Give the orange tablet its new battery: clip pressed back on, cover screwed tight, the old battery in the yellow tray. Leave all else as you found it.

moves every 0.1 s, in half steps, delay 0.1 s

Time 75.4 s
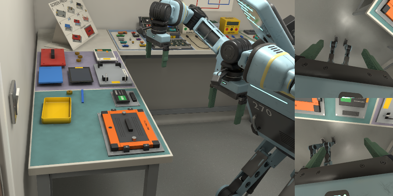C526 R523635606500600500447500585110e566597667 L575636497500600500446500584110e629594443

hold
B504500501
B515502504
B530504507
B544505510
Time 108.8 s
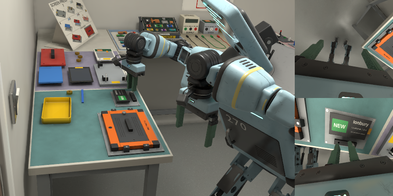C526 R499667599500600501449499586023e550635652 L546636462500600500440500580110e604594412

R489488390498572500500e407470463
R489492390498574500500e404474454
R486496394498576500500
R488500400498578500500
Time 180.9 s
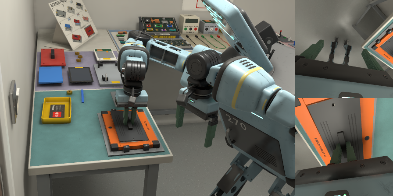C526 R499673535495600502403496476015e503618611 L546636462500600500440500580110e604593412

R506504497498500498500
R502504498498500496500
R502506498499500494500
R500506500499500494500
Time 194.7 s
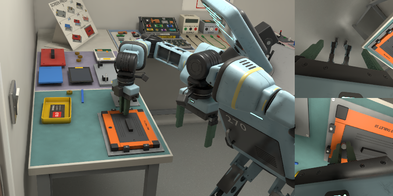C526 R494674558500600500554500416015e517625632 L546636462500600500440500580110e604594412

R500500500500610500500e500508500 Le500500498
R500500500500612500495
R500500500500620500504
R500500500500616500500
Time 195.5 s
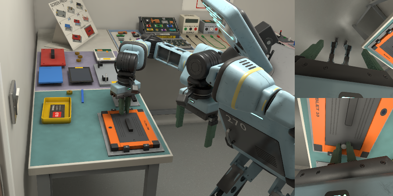C526 R494674558500600500410499457015e517626632 L546636462500600500440500580110e604594412

R500500500500614498500
R500500500498612500500
R500500500500612500500
R500500500500612498500
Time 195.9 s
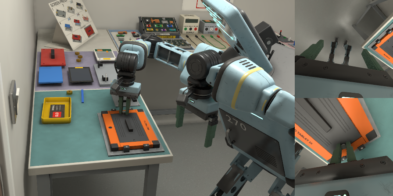C526 R494674558500600500408500540015e517625632 L546636462500600500440500580110e604594412

R500500500500612500500
R500500500500612500500
R500500500498612500500
R500500500498612500500
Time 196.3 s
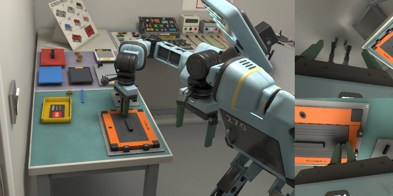C526 R494674558500600500470500595015e517625631 L546636462500600500440500580110e604594412

R500500500498614500500e500508500 Le500500498
R500500500498614498500
R500500500498618498500
R500500500500614500500
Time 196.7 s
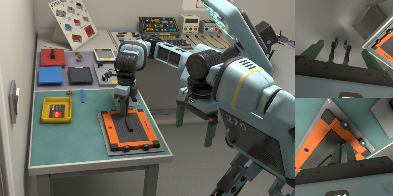C526 R494674558500600500553500585015e517626632 L546636462500600500440500580110e604594412

R500500500500612500500
R500500500500612500500
R500500500500582500500
R500500500500536500500
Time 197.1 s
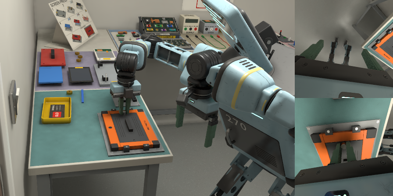C526 R494674558500600500597500525015e517626632 L546636462500600500440500580110e604594412

hold
R500500500500502500500
hold
R500500500500500500510
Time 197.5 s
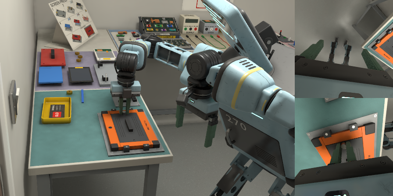C526 R494674558500600500598500521015e517626632 L546636462500600500440500580110e604594412

R500500500500470500505
R500500500500424500500
R500500500500396500500
R500500500500388500500
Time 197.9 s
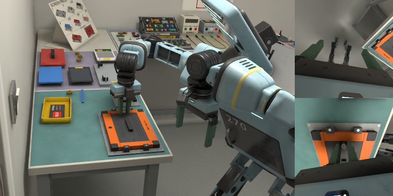C526 R494674558500600500577500564020e517626632 L546636462500600500440500580110e604594412

R500500500500388500500
R500500500500388500500
R500500500500388502500
R500500500500386502500
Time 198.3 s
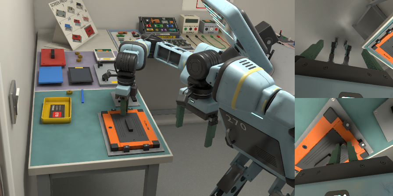C526 R494674558500600499503501600020e517625632 L546636462500600500440500580110e604594412

R500500500502386500500
R500500500502388500500e498506498 Le500500498
R500500500500388500500
R500502502500382500500
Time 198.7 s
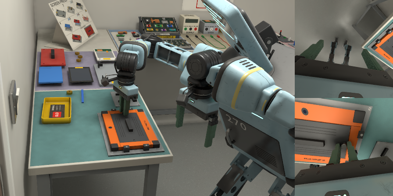C526 R494674558500600500427500568020e517626632 L546636462500600500440500580110e604594412

R498500500500386500500
R500500500500388500500
R500500500500388502500
R500500500500388502500
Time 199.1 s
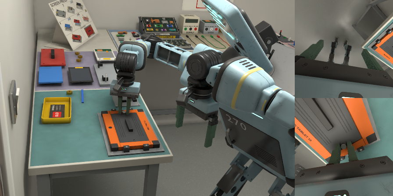C526 R493674558500600500401500489020e517626632 L546636462500600500440500580110e604594412

R500500500500388500500
R500500500502388500500
R500500500500386502500
R500500500500386502500
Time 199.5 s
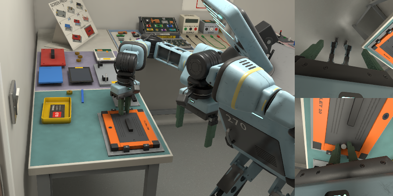C526 R493674558500600500444500417020e517626632 L546636462500600500440500580110e604594412

R500500500500388500500
R500500500500388500500
R500500500500388500500
R500500500500388502500
